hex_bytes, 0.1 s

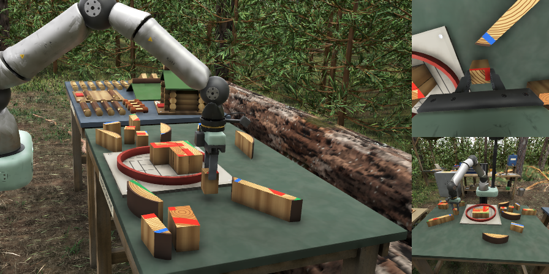R 30 419 1112, -1 100 0, 21 0 -98, 42. Base. Camera 497, 1 28 96, 100 -4 0

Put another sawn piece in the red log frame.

7AF76C729800800800B5F800800800
